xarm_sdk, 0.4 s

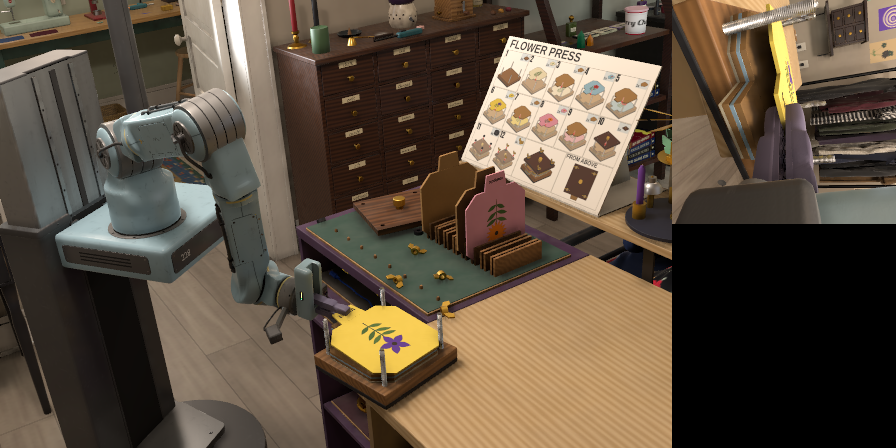R 592 -161 64, 98 -14 -10, 10 -5 99, 2. Base. Camera 1143 -1207 788, -42 80 -42, 90 42 -10
arm.set_servo_cartesian([591.6, -161.0, 63.7, 95.9, -2.2, 81.4])
arm.set_gripper_position(20)
base.move(0.0, 0.0, 0.0)

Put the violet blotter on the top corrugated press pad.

arm.set_servo_cartesian([591.7, -160.8, 63.6, 95.9, -2.2, 81.4])
arm.set_gripper_position(200)
